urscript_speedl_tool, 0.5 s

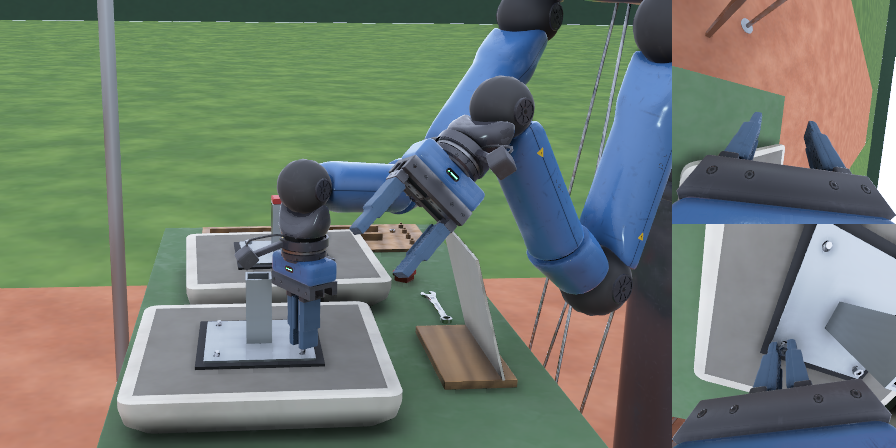R -41 487 1242, 0 100 1, -61 0 79, 12. L 58 276 982, -63 64 -45, -71 -71 -2, 60. Base. Camera 587, 0 25 97, 100 -1 0

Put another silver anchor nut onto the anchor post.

speedl(in_tool([-0.001, 0.001, 0.014, 0.00, 0.00, 0.00]), a=5) # right
rq_move(255) # right
speedl(in_tool([0.000, 0.000, 0.000, 0.00, 0.00, 0.00]), a=5) # left
rq_move(92) # left
set_base([0.000, 0.000, 0.000])
